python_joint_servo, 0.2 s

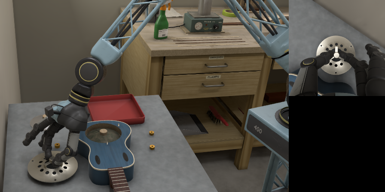R joints 44 40 25 106 8 15 37, 777 -243 52, 46 11 -88, 32 -95 5, 15, tips 0 -22 176, 30 95 176, 0 17 178, -30 94 176. Torso joints 507. Camera 1017 730 780, -42 -78 -46, -89 45 7
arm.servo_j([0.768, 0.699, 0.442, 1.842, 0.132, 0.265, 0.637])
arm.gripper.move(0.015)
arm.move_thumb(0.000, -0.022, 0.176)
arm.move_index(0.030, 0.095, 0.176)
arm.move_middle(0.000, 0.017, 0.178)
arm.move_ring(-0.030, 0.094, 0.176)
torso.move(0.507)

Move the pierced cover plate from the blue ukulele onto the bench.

arm.servo_j([0.782, 0.704, 0.455, 1.843, 0.135, 0.262, 0.630])
arm.gripper.move(0.001)
arm.move_thumb(0.000, -0.013, 0.173)
arm.move_middle(0.000, 0.004, 0.173)
arm.move_ring(-0.030, 0.095, 0.176)
